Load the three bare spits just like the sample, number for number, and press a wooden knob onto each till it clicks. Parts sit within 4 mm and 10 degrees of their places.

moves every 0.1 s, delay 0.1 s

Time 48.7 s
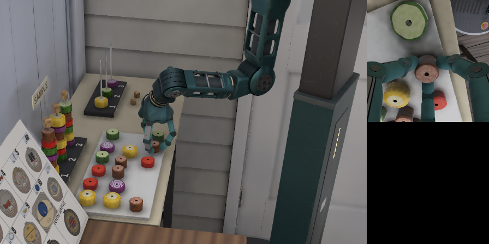C529 R489715603500600500560500420027t500477652i519511653m481511653e558664618

R494460508500499500500
R488453517
R481455527
R475462535
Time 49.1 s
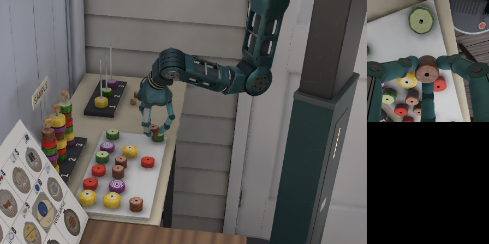C529 R486698607499600500560500420027t500477652i519511653m481511653e552663616

R471468540
R470472542
R469475544
R469477544501499500500
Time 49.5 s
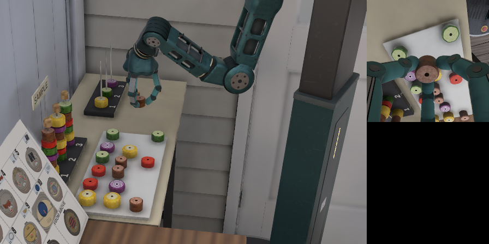C529 R473685624500600500560500420027t500477652i519511653m481511653e538661617

R468479545
R468481545
R467483546
R467485546
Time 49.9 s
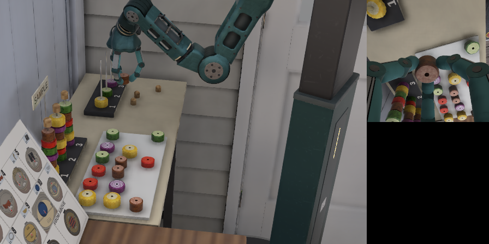C529 R460677642501600500561500421027t500477652i519511653m481511653e523655624

R468487547
R469489545500499501500
R474493537
R481497526
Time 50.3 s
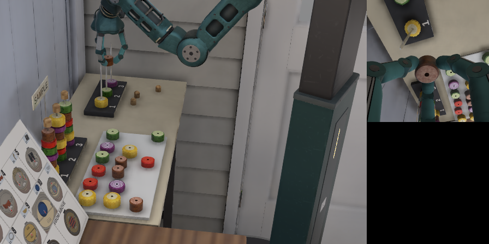C529 R446672661500600499562499421027t500477652i519511653m481511653e511646633

R490499513
R497500504
hold
hold
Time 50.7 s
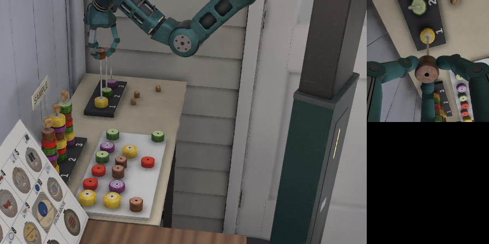C529 R442671666500600500562500421027t500477652i519511653m481511653e509644635

R501503500
R501508500t500503499i495496497m505496497
R500511500m505496498
R500513500i496497498m504497498
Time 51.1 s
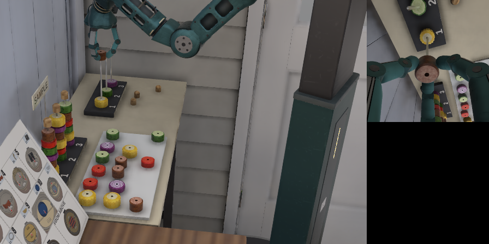C529 R442673666500600500562500421027t500477652i519511652m481511652e510645635

R500519500t500503499i496497498m504497498
R501526500500500501500m504497498
R501528500500500505500m503497498
R502527500499500510500i496497498m503497498
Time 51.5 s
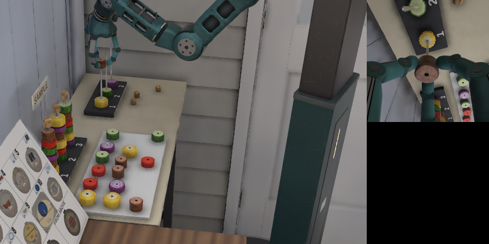C529 R442682666499600500562501421028t500477652i519511652m481511652e514649634

R503525501498500515500
R503525500498500518500i496497499m503497499
R504525501498500519500i497497499m504497499
R504525501498500519500m504496498
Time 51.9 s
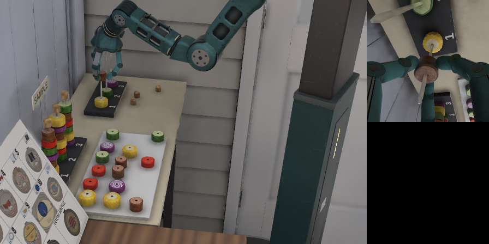C529 R443693666478597497561512421028t500477652i519511652m481511652e528656632

R503526501498500517500t500503499i498498499m504496498
R503525500498500514500i498498499m504496498
R502522500499500508500i498498499m504496498
R501518500m504496498
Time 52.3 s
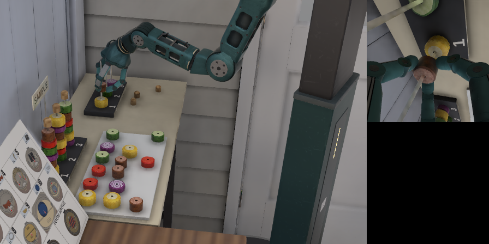C529 R443703666457590494557522421029t500476653i518511652m480511653e539660629

R501510500i499498500m503496498
Ri499498500m503496498
Ri499498500m503496498
Rm503496498
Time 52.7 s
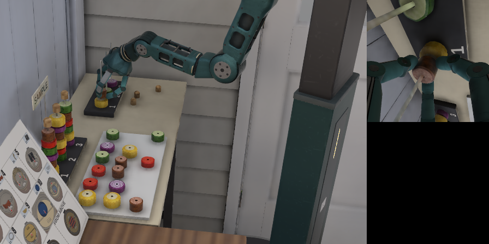C529 R444706666456590494557522421029t500475653i518511652m481511652e539660629

R500501501t500503499i499499500m502497499
R501501501t500501500i500499500m501499500
Rt500499500i501500500m499500500
R501499500t500499500i501501500
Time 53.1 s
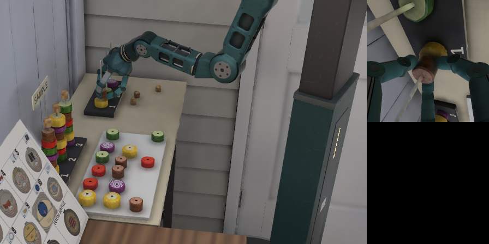C529 R444706667456590494557522421030t500475653i519511652m480512653e539660629

Rt500498500i502501500m499501500
R501497501t500498500i503502500m498501500
R501493501t500495500i506504500m495503500
R501483501t500490499i511506500m490506499
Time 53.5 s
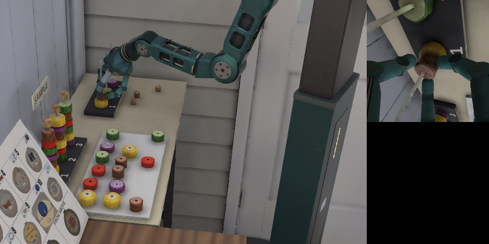C529 R444705667456590494557522421037t500471653i522513652m477513653e539661629

R500472501t500491499i511506500m490506499
R499458501500500496500m493504500
R498448500501500491500
R498443497501499489500
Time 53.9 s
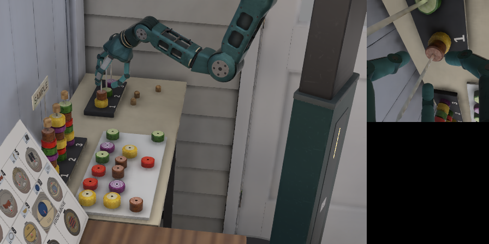C529 R444689667461592495558520421057t500463652i532519652m468518652e535659631

R499445493501499489500
R500457478501499489500
R503473462501499489500
R505490450502499489500
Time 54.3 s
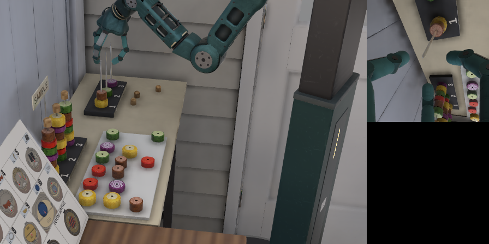C529 R445672659475597496561512422058t500463652i533519652m468519653e523654631

R506501445502499489500
R506509443501498488500
R506512443501498488500
R506515444501498489500
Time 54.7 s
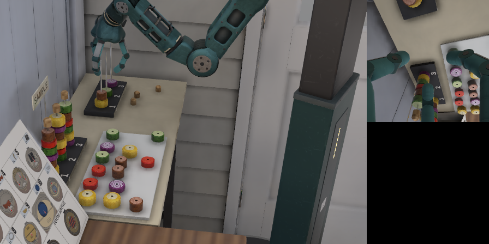C529 R449674635492600499564505424058t500463652i533519652m468519653e520654621

R507516445501498491500
R507517446501498495500
R508518446500498498500
R508519445
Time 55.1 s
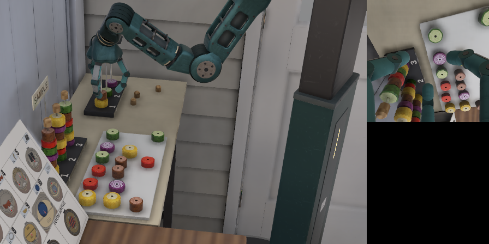C529 R452681613500600501567501425058t500463652i533519652m468519653e521654611

R508519446499498500500
R508519446499498500500
R508519446500498500500
R508519446500498500500
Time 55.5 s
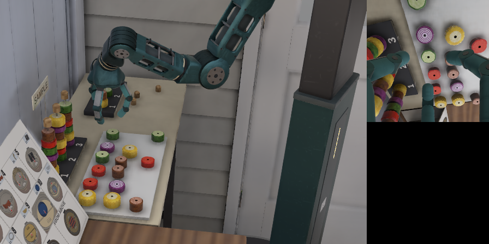C529 R456689590500600501568500427058t500463652i533519652m468519653e524654602

R508520446499498500500
R508520446499498500500
R508519446499498500500
R508519446499498500500
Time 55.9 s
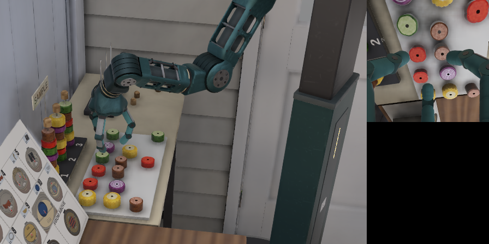C529 R460697567500600501570500429058t500463652i533519652m468519653e525651593

R508519446499498500500
R507519446
R507518449500499500500
R506515458500499500500
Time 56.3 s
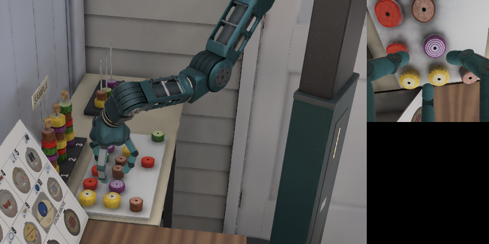C529 R463705545500600501572500431058t500463652i533519652m468519653e522644580

R505511470
R503506485
hold
hold
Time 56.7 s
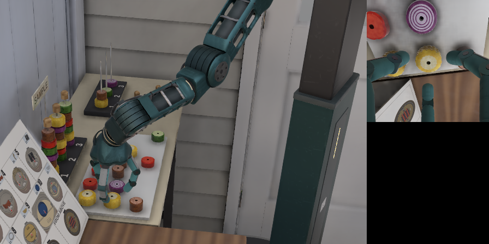C529 R465708537500600501572500431058t500463652i533519652m468519653e520638573

R500500501
R500500500
hold
R500501500t500502500i498499500m503499500
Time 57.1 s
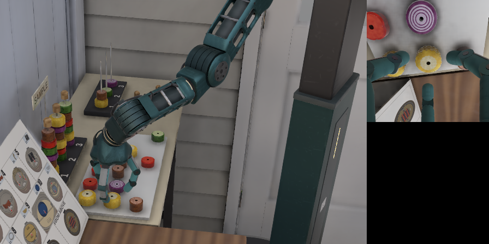C529 R465708537500600500572500431058t500463652i533519652m468519653e520638573

R500508501t500504500i496498500m504497500
R500516501t500504500
R500517500t500504500i496498500m504497500
R500513499t500504500i496498500m504497500
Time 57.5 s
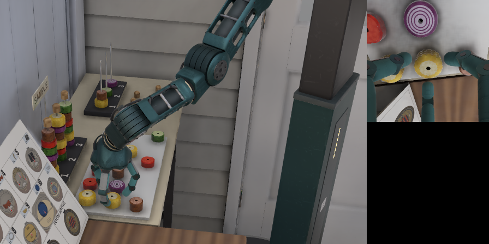C529 R465714537500600500572500431049t500467652i529517652m472516653e519636572

R500507499t500504500i496498500m504497500
R500503500t500504500i496498500m504497500
Rt500504500i496498500m504497500
Rt500504500i496498500m505497500
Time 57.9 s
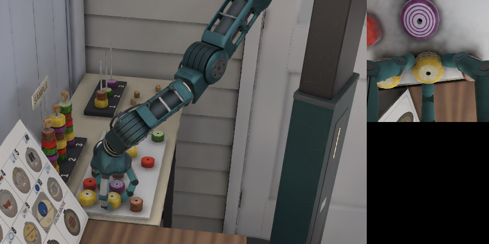C529 R465716537500600500572500431040t500472652i525514652m476514653e518635571

Rt500501500i499499500m502499499
Rt500503499i495497498m506497498
R501498500t500505498i493496497m507496496
R501488500m507496497
R500476502
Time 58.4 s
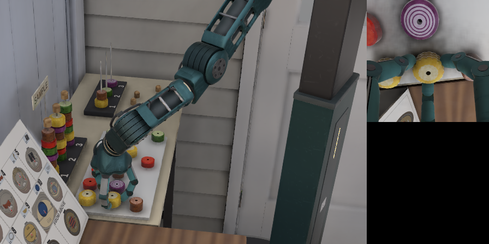C529 R465714537500600500572500431037t500473652i524514652m478513652e519637572

R499466512
R498461524500501500500
R497465537500503500500
R495471546500504500500
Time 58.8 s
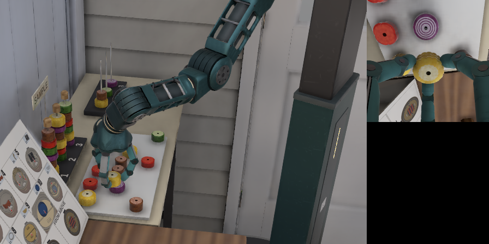C529 R464699545500600500571500430037t500473652i524514652m478513652e523644580

R495476551500504500500
R495479553500504499500
R495481553501505499500
R494483553501505500500
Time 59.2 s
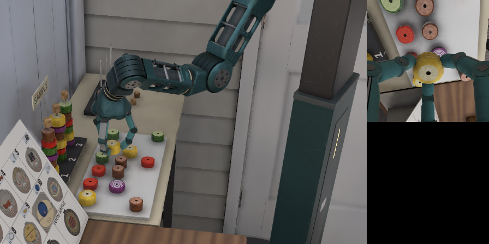C529 R461690567500600500567500425037t500473652i524514652m478513652e524651592

R494484553501505500500
R495485554500506500500
R495486554500506500500
R495487554501506500500
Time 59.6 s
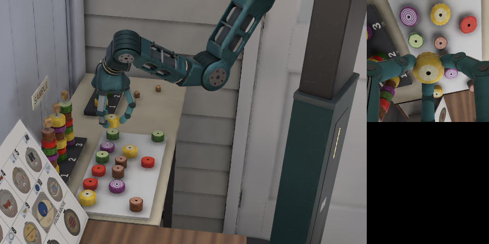C529 R459683589500600499560499420037t500473652i524514652m478513652e524653601

R494487554501506500500
R494488554501506500500
R495488555501506500500
R495489555500506500500
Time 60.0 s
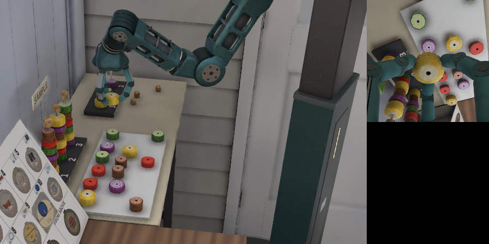C529 R456678612500600500553500415037t500473652i524514652m478513652e521654610

R494489555500506500500
R494490555501507500500
R494490554501506500500
R495491554501506500500
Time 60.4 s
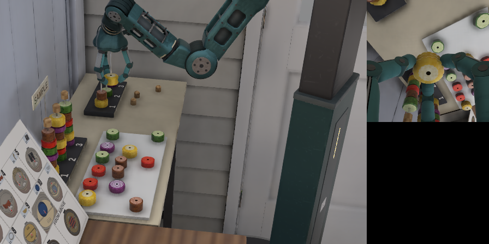C529 R453674635500600500545500411037t500473652i524514652m478513652e517652619

R495492555500506500500
R495492555500506500500
R494492556501506500500
R494493556501505500500
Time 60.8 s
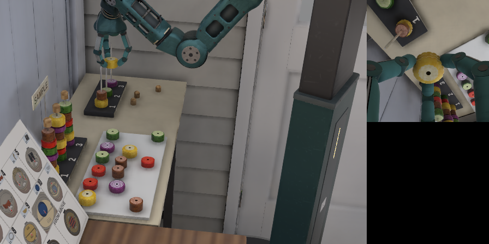C529 R451671658501600500537499407037t500473652i524514652m478513652e512648630

R495495555501505501500
R495495555501505501500
R495496555500505500500
R494497555500504500500
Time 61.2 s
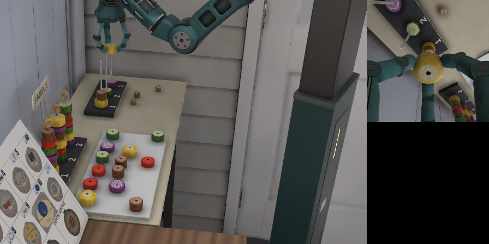C529 R448669681500600499531499405037t500473652i524514652m478513652e507641642

R495500555501504501500
R495502552501503501500
R496505542501502500500
R497506529501502500500
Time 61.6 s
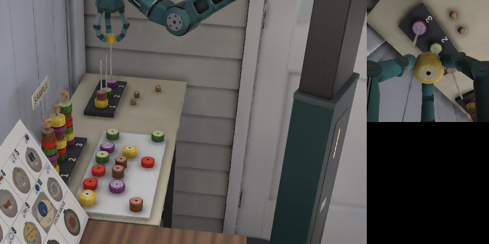C529 R446670703501600499526499404037t500473652i524514652m478513652e504632653

R499505514
hold
hold
R499499499
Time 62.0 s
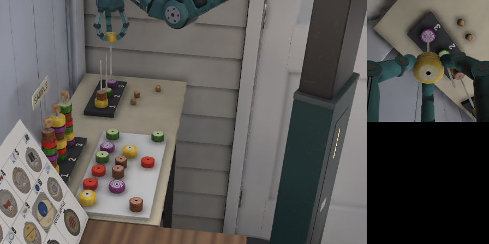C529 R445671706500600500525500403037t500473652i524514652m478513652e504631655

hold
hold
R500504500i494496497m505497498
R500508500t500504499i495496498m505498499
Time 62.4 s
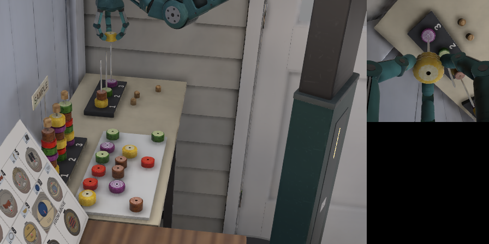C529 R445671706500600500525500403037t500473652i524514652m478513652e503631655

R501512500t500503499i495496498m504498499
R500514500i496497499m504498499
R500521500i496497499
R500528500500500502500m504498499
